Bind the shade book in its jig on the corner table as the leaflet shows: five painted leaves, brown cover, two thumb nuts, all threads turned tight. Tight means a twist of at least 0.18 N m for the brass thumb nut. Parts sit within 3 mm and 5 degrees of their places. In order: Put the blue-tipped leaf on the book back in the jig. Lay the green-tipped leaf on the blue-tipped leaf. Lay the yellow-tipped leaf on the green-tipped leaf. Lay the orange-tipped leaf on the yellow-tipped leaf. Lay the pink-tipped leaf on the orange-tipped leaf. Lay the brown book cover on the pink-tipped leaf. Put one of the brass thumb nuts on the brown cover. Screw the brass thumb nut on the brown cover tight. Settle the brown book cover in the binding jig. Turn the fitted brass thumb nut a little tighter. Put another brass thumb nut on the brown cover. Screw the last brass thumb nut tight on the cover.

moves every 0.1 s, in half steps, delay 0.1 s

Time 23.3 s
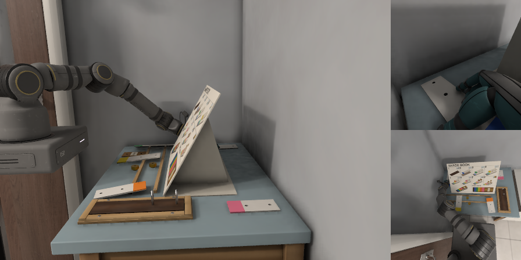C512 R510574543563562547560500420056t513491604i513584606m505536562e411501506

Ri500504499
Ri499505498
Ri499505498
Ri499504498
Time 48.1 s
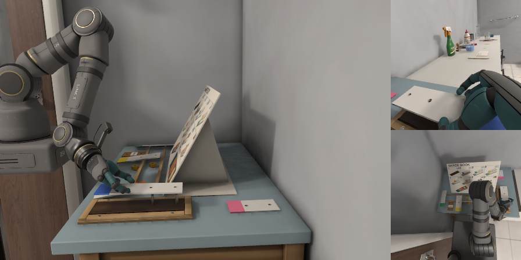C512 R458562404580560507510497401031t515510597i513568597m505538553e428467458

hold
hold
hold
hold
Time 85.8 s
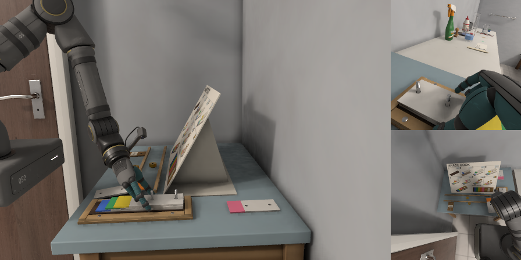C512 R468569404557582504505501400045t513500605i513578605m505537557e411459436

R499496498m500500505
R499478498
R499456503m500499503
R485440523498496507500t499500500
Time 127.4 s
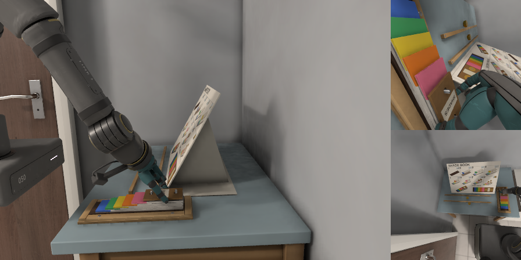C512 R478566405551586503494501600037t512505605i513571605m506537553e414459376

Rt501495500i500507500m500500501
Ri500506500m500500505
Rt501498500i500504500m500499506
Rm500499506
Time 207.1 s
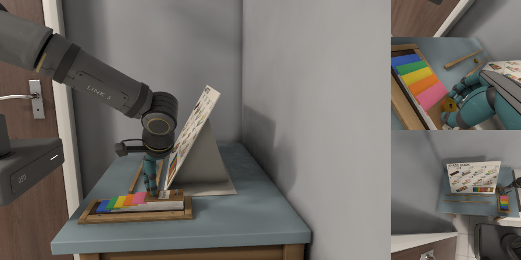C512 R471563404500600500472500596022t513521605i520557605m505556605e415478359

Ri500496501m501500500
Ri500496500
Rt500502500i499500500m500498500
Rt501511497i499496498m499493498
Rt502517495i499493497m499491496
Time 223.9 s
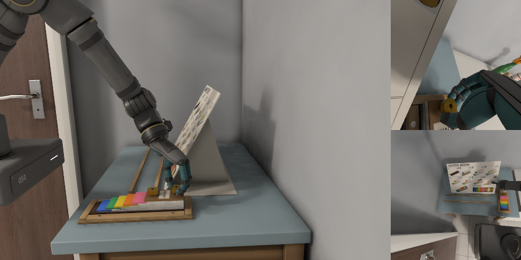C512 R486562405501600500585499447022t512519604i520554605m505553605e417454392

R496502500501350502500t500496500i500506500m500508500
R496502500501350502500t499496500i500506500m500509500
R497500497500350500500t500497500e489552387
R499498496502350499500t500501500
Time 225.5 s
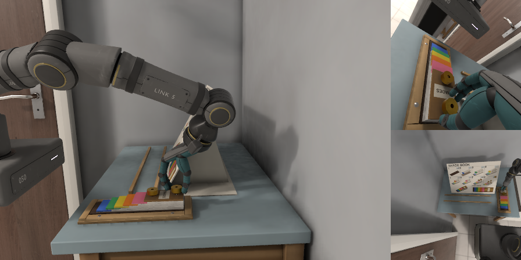C512 R485562405499600500414499552032t513517605i520561605m505562605e435491385

hold
hold
hold
Rt500505500i500495500m500495500
hold
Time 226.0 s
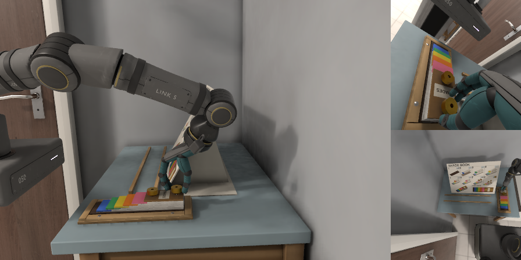C512 R485563405499600500414499551031t513517605i520561605m505561605e435492386

Rt500505500i500495500m500495500
Rt500505500i500495500m500495500
Rt500499500i500495500m500495500
Rt500499500i500495500m500495500
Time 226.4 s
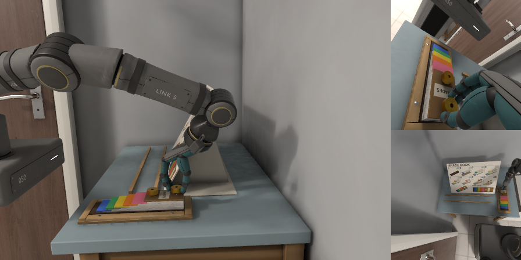C512 R485562405499600500414499551021t513521605i520554606m505555606e435492386

Rt500502499i500499499m500499499
Rt501510498i500498499m500498499
Rt501515496i499495498m500496497
Rt501517495i499493498m500493497
R500500500499522498500t501515496
R500500500499564498500i499493498
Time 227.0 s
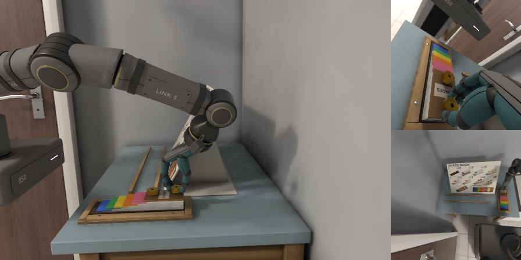C512 R485563405499600500415499553018t513523604i520554605m506554605e435491385

R500500500499604498500
R499498498500626500500
R499498498500632500500
R500498500503634501500
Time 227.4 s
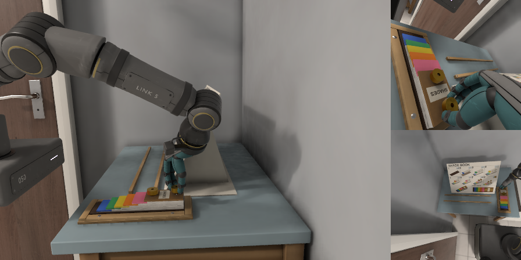C512 R485563405500600499463501593018t512523604i521553605m506554605e428481373

R500500500502636499500
R502500499502636499500
R501500497500636500500
R501500497500634500500
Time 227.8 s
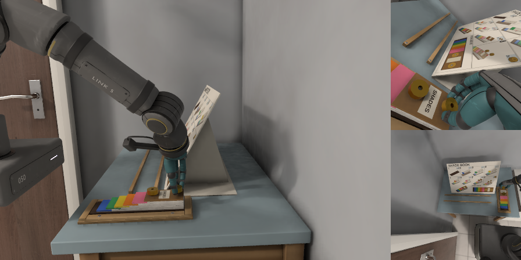C512 R485563405500600500539500592018t512523604i520553605m506554605e417468368

R501500497500634500500
R501500497500634500500
R501500497500632500500
R501500497499632498500t503515496e509454603
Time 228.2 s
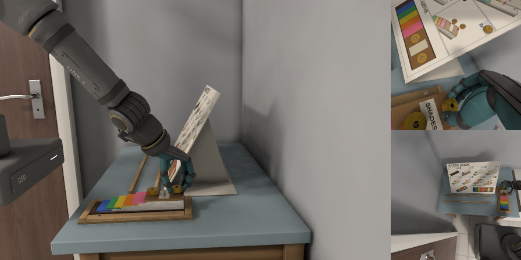C512 R485563405499600500593501538018t512523604i520553605m506554605e413457377

R501498497499632498500e517468607
R503498497497634499500
R503498497498634501500e532506578
R502500499498634501500
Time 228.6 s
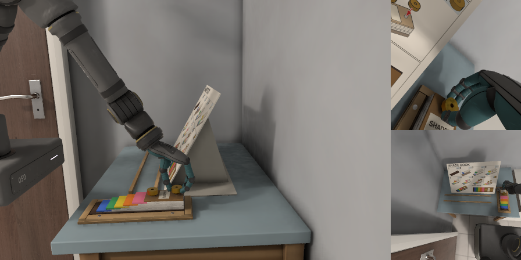C512 R485563404501600501593500462018t513522604i520553605m506554605e416453393

R498500501499610503500
R499500503499568503500
hold
hold
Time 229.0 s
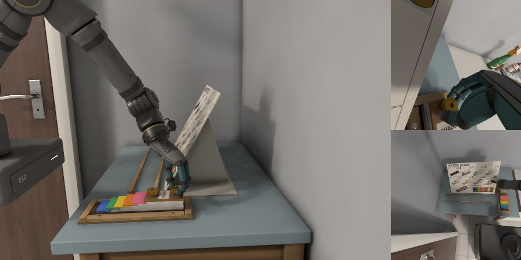C512 R485563404500600500564500423018t513523604i520553605m506554605e421457397

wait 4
R503500501
hold
hold
hold
R502500499500496500500t501508498i499497499m500497499
R502500499500482500500t501500500i500499500m500499500
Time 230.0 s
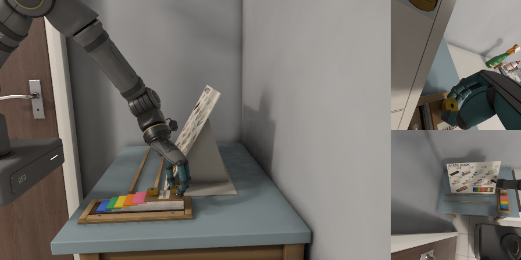C512 R485563405500600500564500423018t513523604i520553605m506554605e421457397

R502500499499442498500t500499500i500501500m500501500
R504498500499400498500t500498500i500502500m500502500
R502498499500368500500i500503500m500503500e462474450
R498500501501356502500t500498500i500504500m500503500
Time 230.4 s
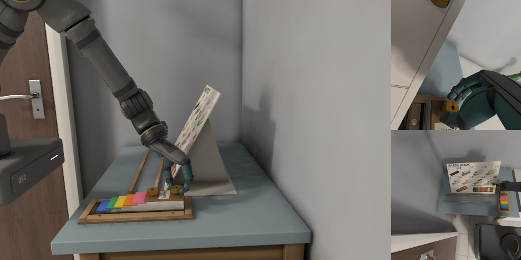C512 R486562405501600500591499459024t513519605i520555605m506556605e417454394

R495502498501352502500t499496500i500506500m500505500
R493502498501350502500
R497500497500350500500t499498500i500504500
R499498496502350499500t500500499m500502500e502570399
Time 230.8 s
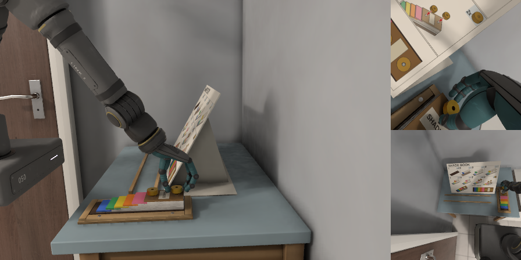C512 R485563406499600499590501543032t513516605i520561605m506561605e413458376

R500498496502352499500t500501500
R500498496502352499500
R499498498502352499500
R499500496500350500500
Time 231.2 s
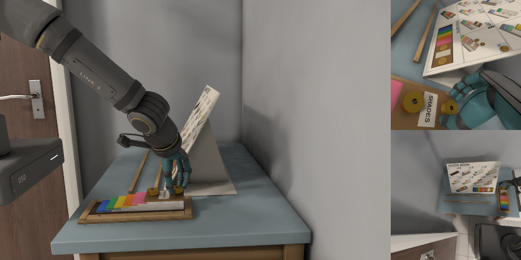C512 R485563405501600499527500596032t513517605i520561605m506562605e418470368

R499500498501350502500
R499500498501350502500
R499500498501352502500
R499500498498360501500
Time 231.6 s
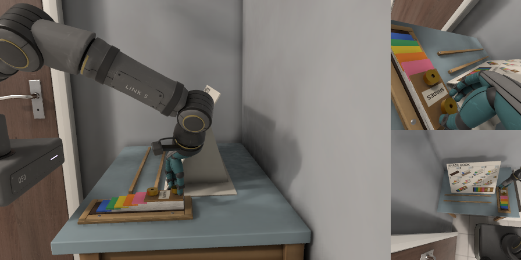C512 R485563405501600500444500583032t513517605i520562605m506562605e430485376

R500500500498400501500
R500500500498446501500
hold
hold
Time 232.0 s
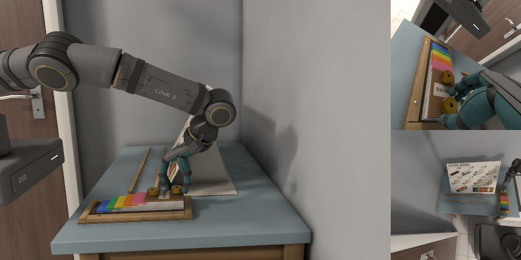C512 R485563405500600500414500551032t513517605i520562605m506562605e435492385

hold
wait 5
R497500499t500506500i500496500m500495500
hold
Ri500496500m500495500
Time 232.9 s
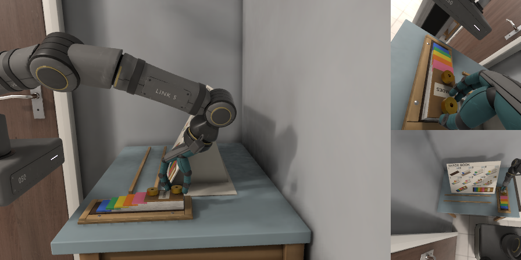C512 R485563405500600500414500551028t513519605i520560605m506560605e435491385

R500498500t500500499i500496500m500495500
Rt500499500i500496500m500495500
Ri500496500m500495500
Ri500495500m500499500
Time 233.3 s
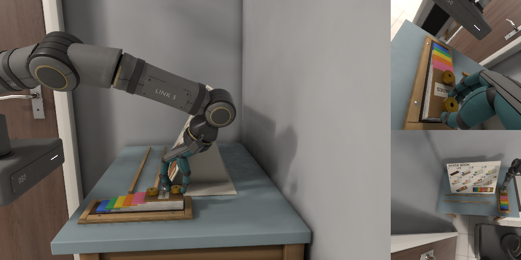C512 R485563405500600500414500551022t512520605i520555605m506554606e435491385

Ri500495500
Rt500504499i499499500m500498499
Rt501510498i499497499m499495498
Rt501516496i498495498m499492497
Rt501514497i499494498m499493498
R500500500500524500500t501510497i499495498m500495498
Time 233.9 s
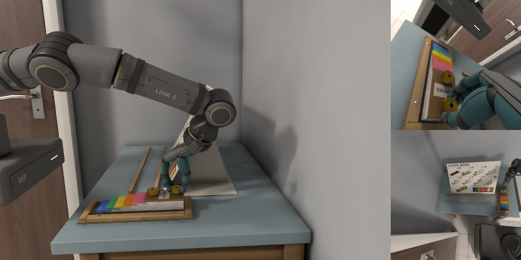C512 R485563405500600500414500551018t512522604i520553605m505552605e435491385

R500500500500570500500
R500498500500614500500
R500498500502640499500t502511497
R500498500502648499500t502513497i499494498m500494498
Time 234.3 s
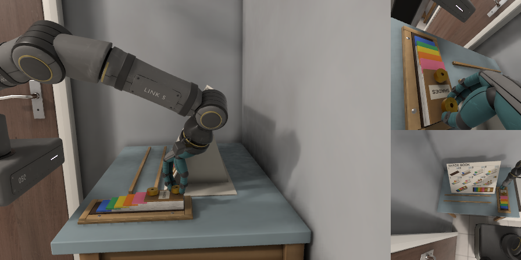C512 R485563405500600499450501587018t512522604i520553605m505552605e430484375

R500498500503650501500t502514497
R499498498503650501500t502515496
R499498498503650501500i499494498m499493497
R499498498500650500500
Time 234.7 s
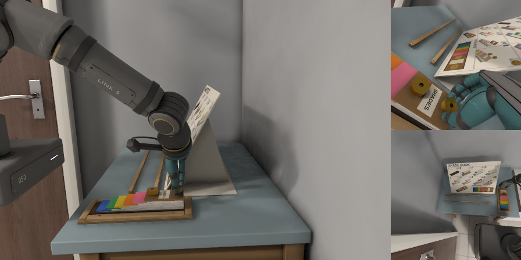C512 R485563405500600500533500594018t511522604i520553605m506552605e417470367

R497500499500650500500
R497500499500650500500
R497500499500650500500
R499500498500650500500e512444634
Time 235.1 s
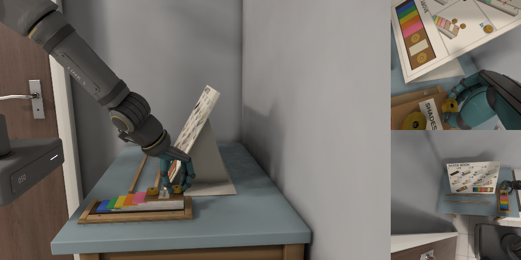C512 R485563405499600501593500536018t511522604i520553605m505552605e413457377

R501498497497650499500
R500498496497650499500e525490612
R499498496497650499500
R496498500498624501500
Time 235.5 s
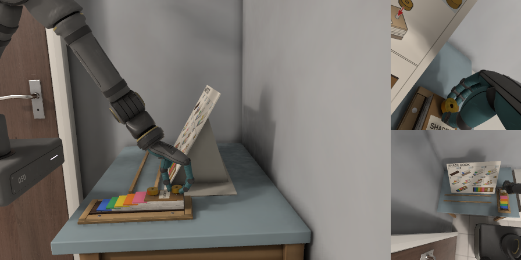C512 R485563404501600501588500452018t511522604i520552605m505551605e417453396

R494500502499578503500
hold
hold
Rt503510498i499496499m500496498
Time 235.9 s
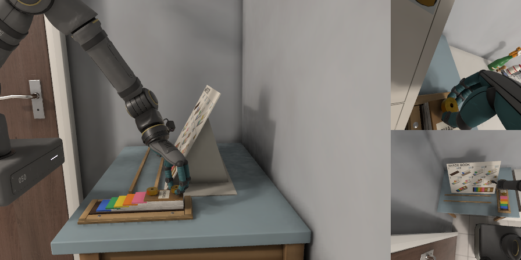C512 R485563405500600500567500426018t511522604i520553605m505552605e420456399

hold
R500498500500496500500t501505499i500498499m500498499
R500498500500492500500t499500500i500499500m500499500
R502498499500464500500t499499500i500501500m500501500
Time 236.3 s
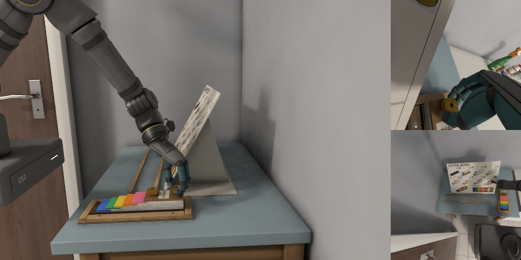C512 R485563405500600500568500427019t512522604i520554605m505553605e420456399

R504498499500422500500t500498500i500501500m500501500
R504498499500382500500t500498500i500502500m500502500
R498500501500362500500t500498500i500503500m500502500e469488428
R494502500501354502500t500496500i500505500m500507500
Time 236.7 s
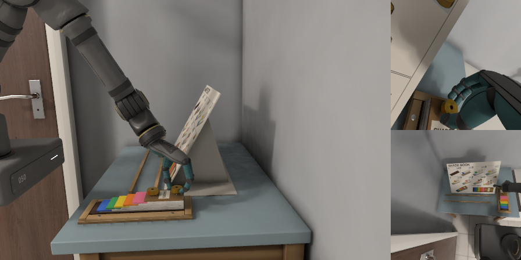C512 R486563405501600500596499473025t512518604i520556605m505555605e416453395

R494502500501352502500t501496500i500505500m500507500
R496500500501352502500t501498500
R499498496502354499500t501501500e492572372
R500496496502354499500i500501500
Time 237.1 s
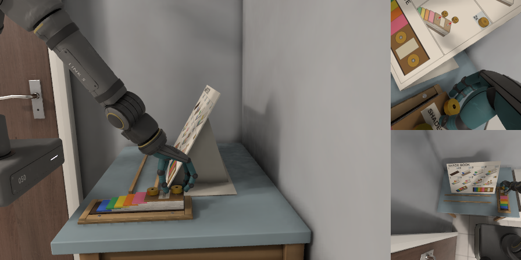C512 R484563406499600499584501554033t512516604i520561605m505561605e413459373

R500496496504354499500
R501498497502352499500
R500500496502352499500
R499500498502352499500
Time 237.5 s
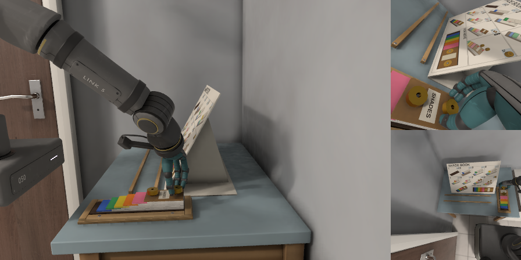C512 R484563405500600499514501599032t513517604i520561605m505562605e419474366

R499500498501354502500
R499500498501354502500
R499500498498354501500
R500500500500380500500
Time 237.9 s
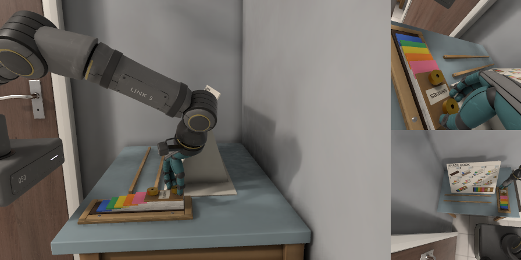C512 R484563405501600500435500576032t513517604i520561605m505562605e431488376

R499500503500424500500
hold
hold
hold
